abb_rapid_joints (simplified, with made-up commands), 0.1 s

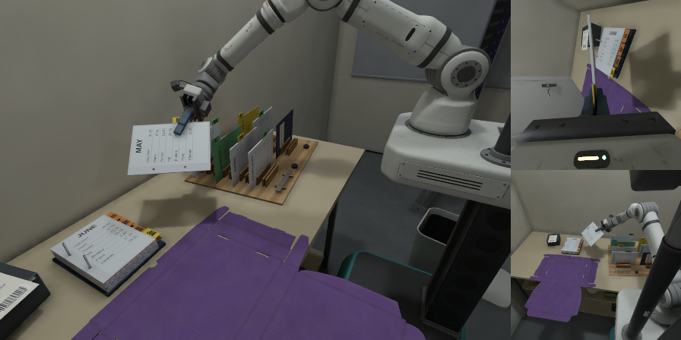R joints -21 56 73 71 59 -46, 665 423 255, -8 84 -54, 34 -49 -80, 3. Torso joints 596. Base. Camera 125 904 535, 45 -73 -51, -86 -51 -3
MoveAbsJ [-20.8,56.2,72.6,70.9,59.2,-46.0], v10, fine, tool0;
g_MoveTo 3.5;
Set_torso [596.2];
Set_base [0.0,0.0,0.0];

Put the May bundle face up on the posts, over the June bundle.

MoveAbsJ [-24.6,60.0,69.8,81.3,54.4,-45.9], v500, fine, tool0;
g_MoveTo 0.4;
